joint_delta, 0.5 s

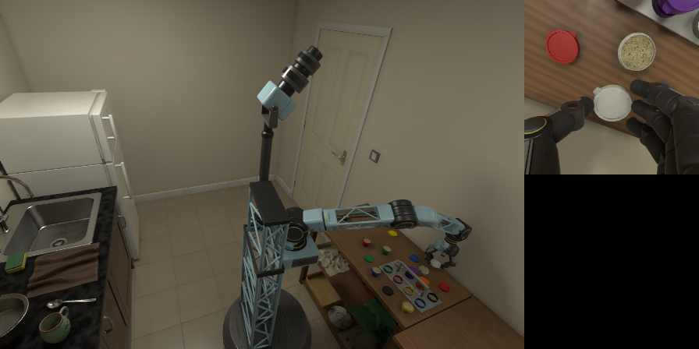R joints 23 69 29 51 -30 66 -117, 948 -178 87, 1 0 -100, -48 88 0, 51, tips 0 -36 175, 30 33 178, 0 38 178, -30 33 178. Torso joints 534. Base. Camera -406 -870 1261, 25 81 -53, 96 -25 7

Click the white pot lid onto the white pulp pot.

R541408495672511431566485t500504500i500499500m500494499r500499500 B500500500
